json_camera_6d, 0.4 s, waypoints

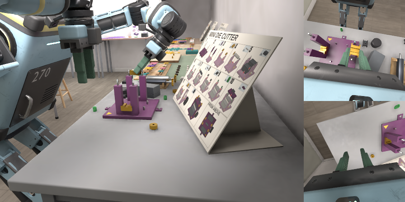R -162 -62 579, 5 94 33, 18 -33 92, 37. L -52 -119 888, -62 73 28, 18 -22 96, 27. Base. Camera 311, -4 -94 -33
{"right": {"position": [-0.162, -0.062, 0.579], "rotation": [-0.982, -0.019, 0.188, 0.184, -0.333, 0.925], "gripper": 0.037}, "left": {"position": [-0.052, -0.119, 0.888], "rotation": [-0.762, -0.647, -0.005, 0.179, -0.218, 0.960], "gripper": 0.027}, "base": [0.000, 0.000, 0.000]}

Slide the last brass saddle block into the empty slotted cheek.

{"right": {"position": [-0.162, -0.062, 0.579], "rotation": [-0.982, -0.019, 0.188, 0.184, -0.333, 0.925], "gripper": 0.037}, "left": {"position": [-0.049, -0.115, 0.886], "rotation": [-0.763, -0.647, -0.005, 0.178, -0.218, 0.960], "gripper": 0.015}, "base": [0.000, 0.000, 0.000]}
